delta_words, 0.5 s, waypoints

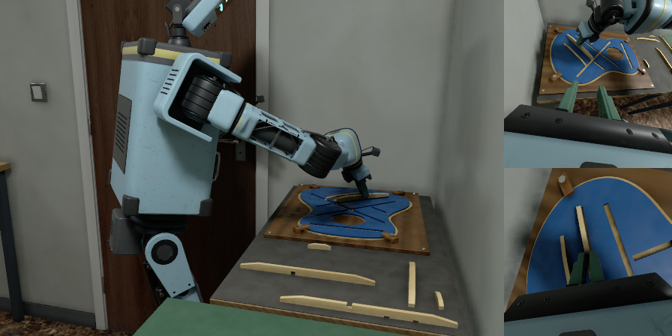R 388 461 1520, 40 87 28, 32 15 -94, 8. L 74 299 1643, 69 58 -42, -52 1 -85, 36. Base. Camera 1360, 0 24 97, 100 0 0

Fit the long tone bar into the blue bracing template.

R down 4 near 1 tipaway 0 close 8 L right 0 tipaway 0 B500500500
